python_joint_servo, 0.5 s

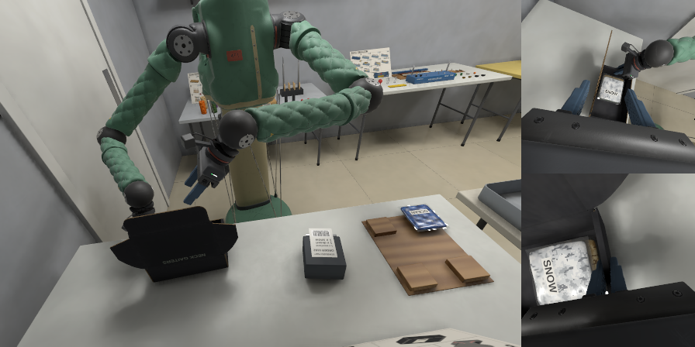R joints -2 52 -13 109 36 -69 32, 663 -505 55, 42 -4 -91, -11 -99 0, 9. L joints 71 10 -77 86 90 -57 -24, 751 -316 339, -8 -70 -71, -100 7 5, 60. Torso joints 843. Base. Camera 1260 -243 709, -80 19 -58, 28 96 -8
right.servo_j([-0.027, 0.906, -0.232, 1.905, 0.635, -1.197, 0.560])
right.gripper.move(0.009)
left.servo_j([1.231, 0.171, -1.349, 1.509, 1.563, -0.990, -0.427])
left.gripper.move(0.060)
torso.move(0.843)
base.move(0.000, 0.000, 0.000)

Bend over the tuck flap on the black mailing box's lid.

right.servo_j([-0.027, 0.906, -0.232, 1.911, 0.631, -1.201, 0.565])
right.gripper.move(0.000)
left.servo_j([1.240, 0.129, -1.347, 1.453, 1.566, -0.989, -0.507])
